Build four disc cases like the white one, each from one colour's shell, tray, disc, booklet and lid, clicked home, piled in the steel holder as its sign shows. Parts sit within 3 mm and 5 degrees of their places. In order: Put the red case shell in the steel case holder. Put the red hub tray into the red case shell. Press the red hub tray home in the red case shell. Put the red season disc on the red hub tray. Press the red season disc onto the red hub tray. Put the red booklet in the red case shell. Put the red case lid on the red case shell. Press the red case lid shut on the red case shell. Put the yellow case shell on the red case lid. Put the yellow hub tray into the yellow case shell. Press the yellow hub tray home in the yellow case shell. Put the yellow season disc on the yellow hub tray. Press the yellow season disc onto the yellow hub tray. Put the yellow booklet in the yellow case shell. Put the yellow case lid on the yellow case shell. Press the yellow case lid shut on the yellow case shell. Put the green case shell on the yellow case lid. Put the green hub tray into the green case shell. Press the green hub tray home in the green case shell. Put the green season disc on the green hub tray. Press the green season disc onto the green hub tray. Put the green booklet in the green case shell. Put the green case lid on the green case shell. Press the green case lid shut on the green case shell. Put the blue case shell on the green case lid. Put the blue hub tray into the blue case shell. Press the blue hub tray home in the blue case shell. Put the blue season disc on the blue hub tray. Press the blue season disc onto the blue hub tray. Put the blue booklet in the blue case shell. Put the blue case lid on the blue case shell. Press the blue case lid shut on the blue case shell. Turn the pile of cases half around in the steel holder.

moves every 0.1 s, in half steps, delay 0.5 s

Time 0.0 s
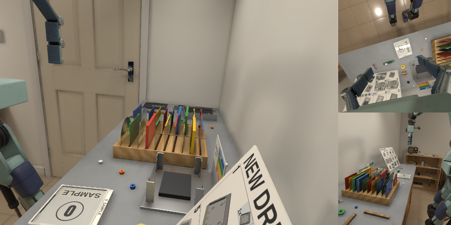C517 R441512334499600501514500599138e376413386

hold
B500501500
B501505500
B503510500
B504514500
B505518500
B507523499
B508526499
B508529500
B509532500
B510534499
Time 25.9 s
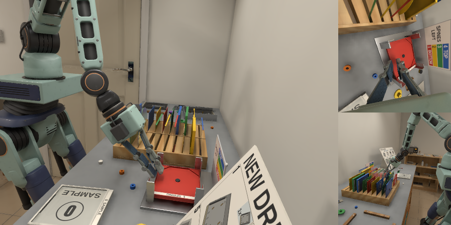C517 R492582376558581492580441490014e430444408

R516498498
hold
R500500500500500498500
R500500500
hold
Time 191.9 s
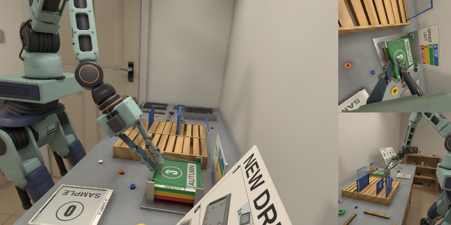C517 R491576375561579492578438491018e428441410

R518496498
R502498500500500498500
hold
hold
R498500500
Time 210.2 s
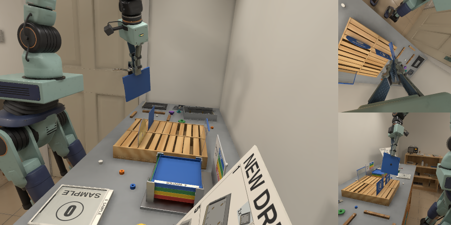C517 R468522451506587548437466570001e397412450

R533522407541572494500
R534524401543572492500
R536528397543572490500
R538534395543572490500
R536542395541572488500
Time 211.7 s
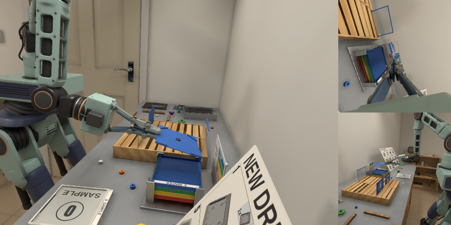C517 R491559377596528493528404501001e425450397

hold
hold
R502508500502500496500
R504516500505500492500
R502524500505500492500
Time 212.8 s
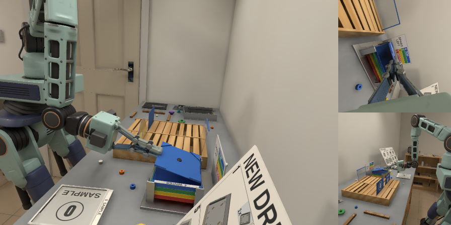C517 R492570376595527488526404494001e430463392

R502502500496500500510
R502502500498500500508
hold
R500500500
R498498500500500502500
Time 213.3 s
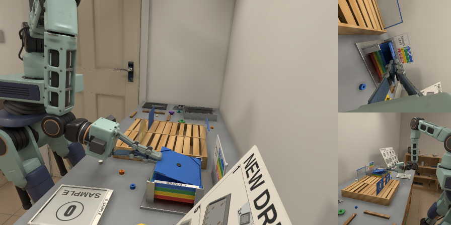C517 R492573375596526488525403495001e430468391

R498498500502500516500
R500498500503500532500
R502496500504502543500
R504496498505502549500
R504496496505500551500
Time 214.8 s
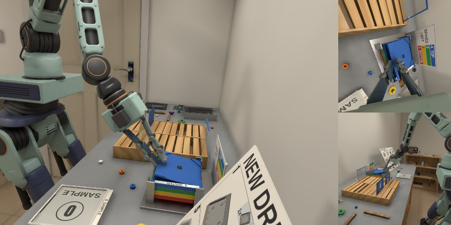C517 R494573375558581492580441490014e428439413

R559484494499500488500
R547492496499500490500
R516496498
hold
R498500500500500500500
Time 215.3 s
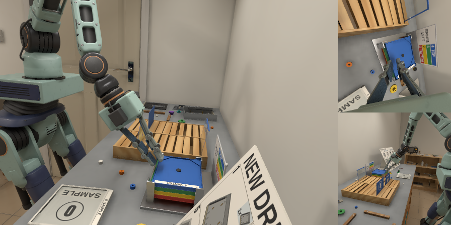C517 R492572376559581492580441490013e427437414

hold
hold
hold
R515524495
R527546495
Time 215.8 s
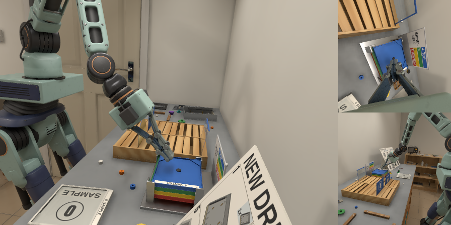C517 R500569375564576491576436490000e429439414

R522548496
R510532499
R502516500
R502516500
R504516500
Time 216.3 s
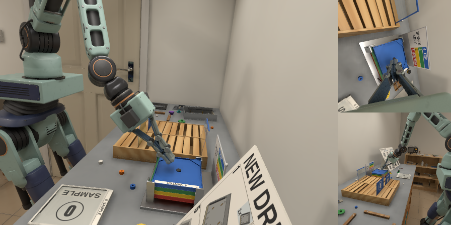C517 R502573374564577491576436490000e430440413

hold
R502510500
R500504500
hold
hold
R500490500
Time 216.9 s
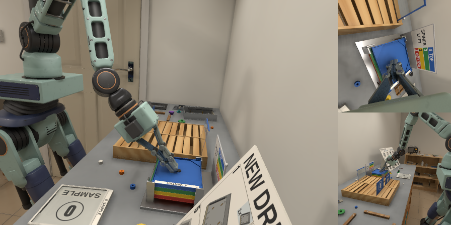C517 R504578374564576491575435491000e435446412

R500476502500496502517
R495460510492472501500
R488450521483448504500
R476450538479434506500
R471452551479426508500
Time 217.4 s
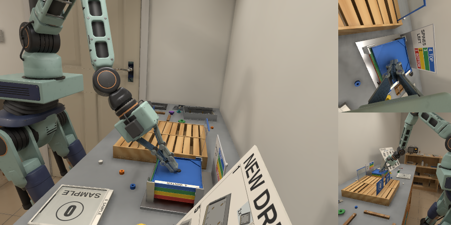C517 R504577374564576491576435491000e434446412

R466454557479424508500
R466456557479422508500
R466462557479422506500
R469466555477422506500
R469470553475424506500
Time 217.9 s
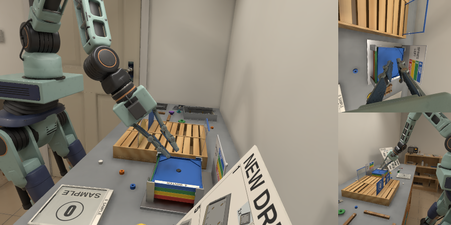C517 R500566380561579507574439529017e428438413

R471474553476424504500
R473480554476424504500
R475484552476426504500
R477488552476426504500
R479494554476424504500
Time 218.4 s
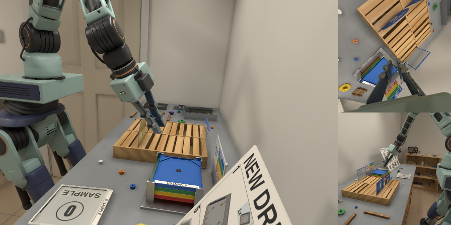C517 R492555395542586528535455582017e424431421

R479498552476424502500
R481500548476424502500
R483502547476424502500
R484506545476426502500
R486508539478424500500
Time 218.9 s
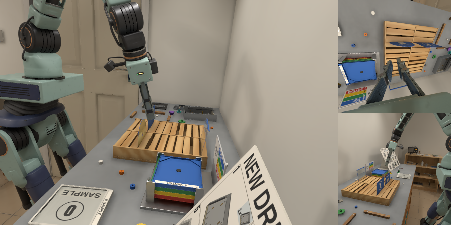C517 R484550409518594529471477593017e422425430

R489512533478426500500
R494512522480438500500
R497512514486452499500
R498506504494474499500
R498502500498492500500
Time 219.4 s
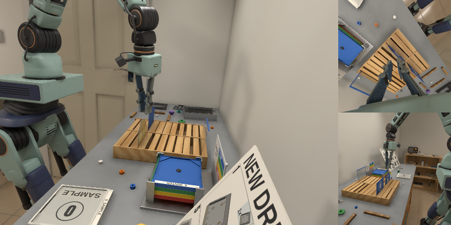C517 R480551422501599513416494554017e420422440

R502500500
hold
R500504500
R500516502
R500530504
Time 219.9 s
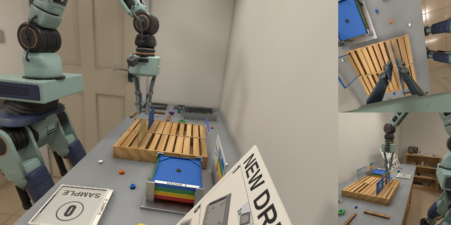C517 R478553426499600501401499513017e420421445

R500536504
R500530502
R500520500
R500508500500500500483
hold
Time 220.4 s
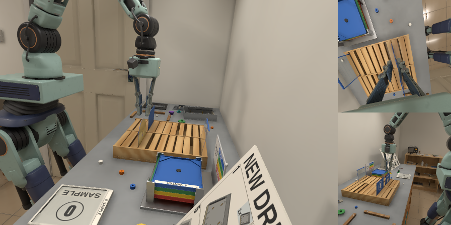C517 R478556426499600500401499513017e421421445

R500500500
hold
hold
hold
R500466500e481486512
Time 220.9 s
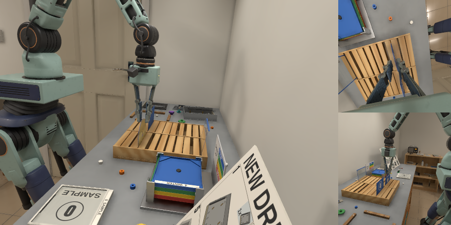C517 R478561427499600500401499513014e425424444

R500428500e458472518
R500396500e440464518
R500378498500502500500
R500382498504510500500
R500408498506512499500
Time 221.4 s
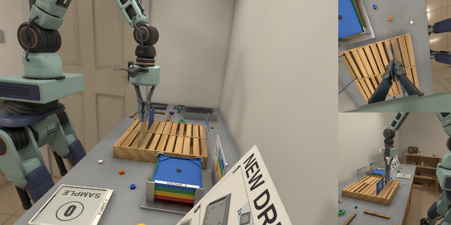C517 R478561427498600500401498513000e425424444

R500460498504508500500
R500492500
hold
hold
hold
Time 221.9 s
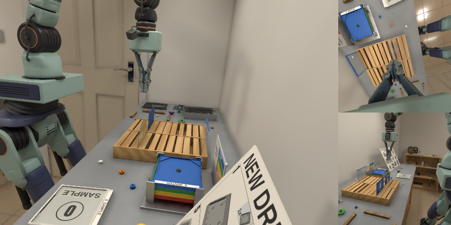C517 R478532427500600502401500517000e409415448

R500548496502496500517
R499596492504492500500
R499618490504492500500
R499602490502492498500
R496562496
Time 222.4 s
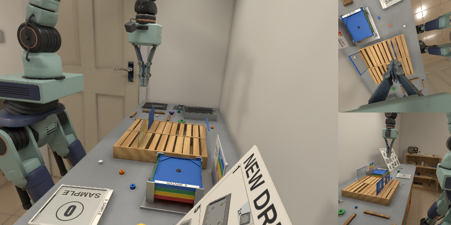C517 R478529427500600503402499519000e406414449

R498522498
R498500500500500500500
hold
R500500500
hold
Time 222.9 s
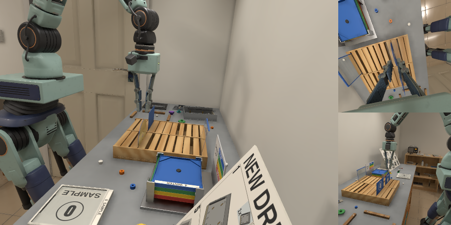C517 R478553424499600506401498513017e419420444

R500502502
R502516502
R502530504
R502534502
R500532500
R500520500
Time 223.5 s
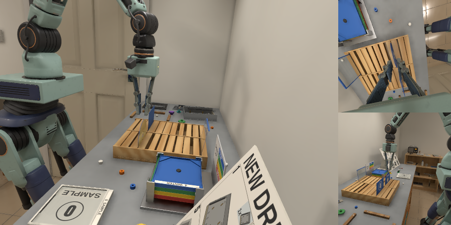C517 R478553424499600506401499513017e420421443

R498508500500500498483
R500502500
hold
hold
hold
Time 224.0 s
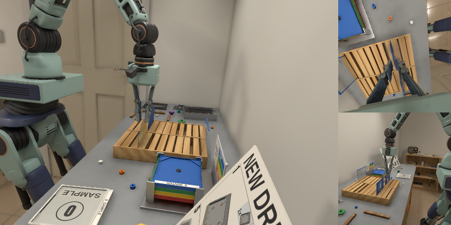C517 R478561425499600506401498513017e424424441

hold
R500466500
R500428500
R500396498
R500380498502502502500
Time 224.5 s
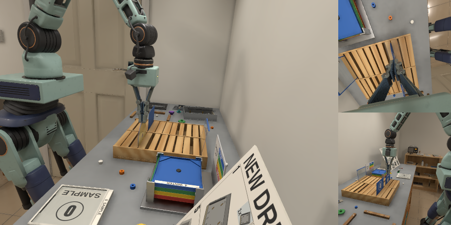C517 R478561425500600506401499513000e425424441

R500380498506508503500
R500392498510520501500
R499424494522542500500
R497458490534562499500
R500472480540574500500
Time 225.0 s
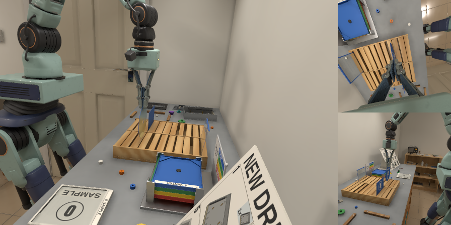C517 R478544425501600506401500513000e416419444

R500476476542574500500
R501484474542572500500
R501492470542570500500
R503498466542570500500
R508502463542570500500
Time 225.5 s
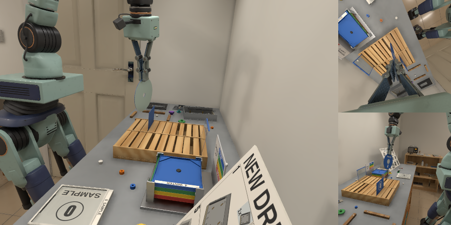C517 R478523423506597524412494548000e405414444

R510508459544570500500e511512469
R512516455546572500500
R515520453544570500500
R515524449542570498500
R517530445543572496500
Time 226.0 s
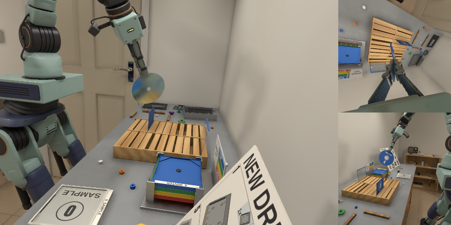C517 R479520415532582547461466585000e404415436

R522534442545570496500
R524540438543568494500
R527552432543570490500
R527570430539570488500
R527590432534566485500
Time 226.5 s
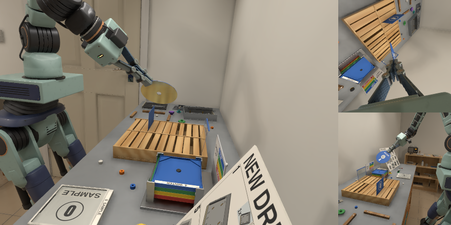C517 R482525402566561545516431570000e407419427

R523608444526556484500
R518616458515544485500
R510602475507530489500
R507582489501520490500
R504546496
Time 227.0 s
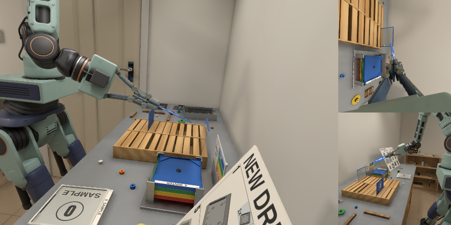C517 R489540384590541513539410517000e413429412

R502516502500502498500
hold
hold
hold
hold
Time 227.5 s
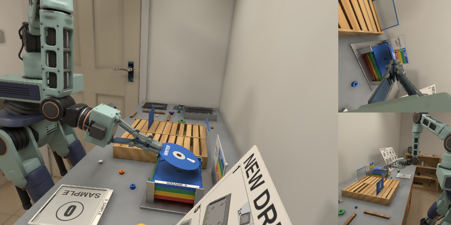C517 R492567376594531488530405496000e426456394

R500508496498500496500
R502518496499500492500
R500526498499500490500
R498526500499500492500
R500520500
R504514498500500500510
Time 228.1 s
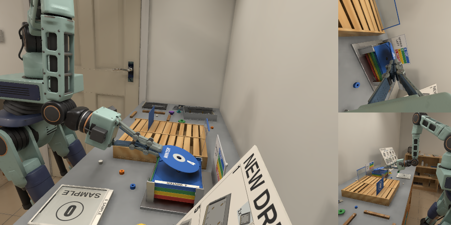C517 R492567376595530488530405496000e427458393

R504508498500500500508
hold
hold
R500500502500500504500
R500498502502500516500
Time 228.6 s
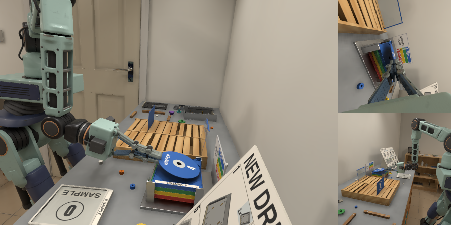C517 R492573375596524488524403497000e428468388

R498494502503500530500
R500494502504500543500
R502496500505500549500
R506496499505500551500
R506498497505502549500
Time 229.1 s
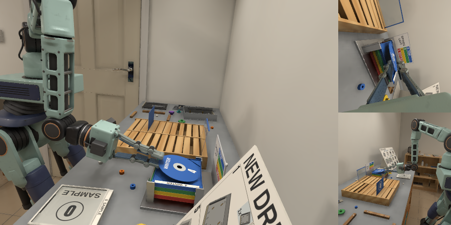C517 R493574375596524488524403497014e429469389

R506500499506500545500
R504504500504500539500
R498506498502500524500
R492508501
R490506503
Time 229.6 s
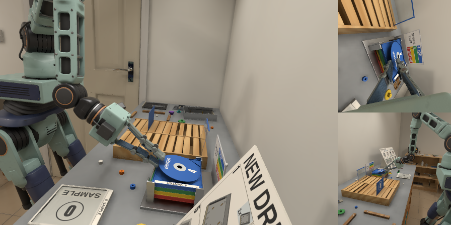C517 R493573375580559490558419494014e429447404

R490502503502500500500
R492490503
R498478500500500500486
R530476497498500496500
R559482494499500494500
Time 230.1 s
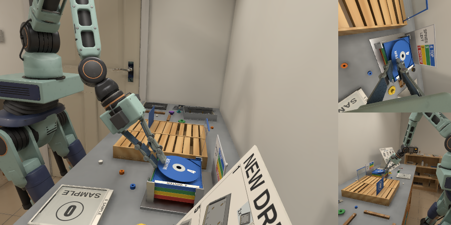C517 R493574375561579492578438491014e427439411

R547492494500500496500
hold
R500500500
hold
R502506500
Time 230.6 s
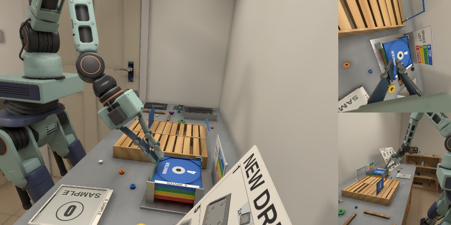C517 R494570375562578492577437491003e426437412

R512524499
R524542498
R522544498
R508532497
R502518498
